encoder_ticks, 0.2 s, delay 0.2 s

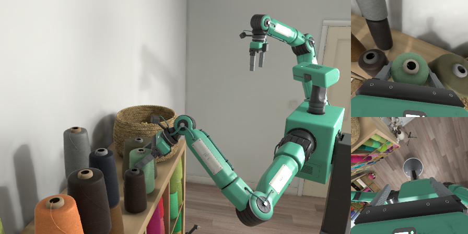R joints 160 8 -103 74 -22 107 -111, 346 43 1748, 0 0 -100, 0 -100 0, 110. L joints 8 77 34 99 51 -89 -153, 504 757 1500, 63 47 -62, 60 -80 0, 85. Torso joints 897. Camera -189 1577 2036, 52 -79 -33, -83 -55 0
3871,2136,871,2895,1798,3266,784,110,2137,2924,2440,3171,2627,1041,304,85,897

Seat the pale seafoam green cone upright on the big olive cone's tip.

3872,2139,871,2897,1798,3266,785,110,2172,3079,2382,3099,2751,1065,335,78,897
